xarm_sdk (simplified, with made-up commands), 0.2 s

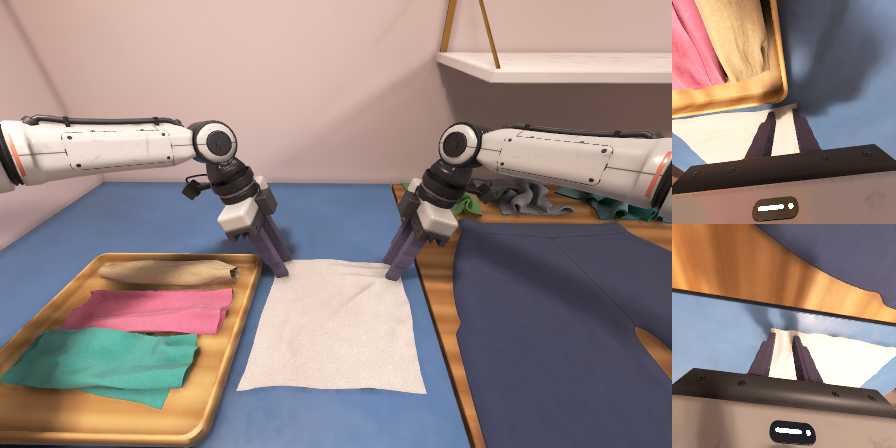R 564 -43 17, -4 31 -95, -99 -13 0, 31. L 543 174 17, 3 -31 -95, 99 12 0, 32. Base. Head 8 36. Camera 156 12 407, 80 11 -59, 14 -99 0
right.set_servo_cartesian([564.2, -42.9, 16.8, -179.8, 18.1, -82.7])
right.set_gripper_position(209)
left.set_servo_cartesian([542.7, 174.2, 16.6, -179.8, 18.1, 96.9])
left.set_gripper_position(212)
base.move(0.0, 0.0, 0.0)
head.move(7.9, 35.9)

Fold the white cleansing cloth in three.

right.set_servo_cartesian([564.3, -42.6, 15.9, -179.8, 18.0, -82.7])
right.set_gripper_position(169)
left.set_servo_cartesian([543.7, 174.4, 15.6, -179.8, 18.1, 96.9])
left.set_gripper_position(172)
head.move(7.8, 35.9)
